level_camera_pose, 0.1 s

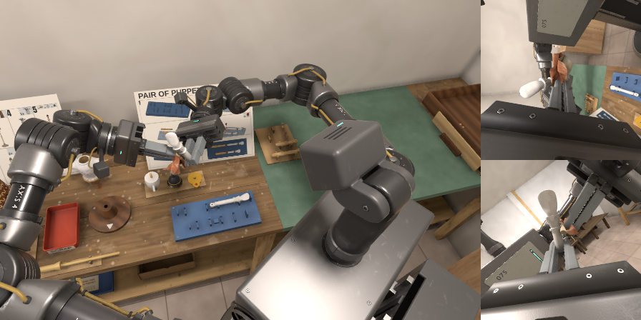R -85 596 448, -15 -8 -99, -89 44 10, 14. L -121 577 448, 95 31 1, -31 94 11, 2. Base. Camera 1047, 4 80 60, 100 -5 0
R479649362485492401411544510014 L470644362595531501469594511002 B500500500

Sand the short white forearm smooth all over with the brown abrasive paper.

R479649362485492401411544510000 L470644363595531501469594511000
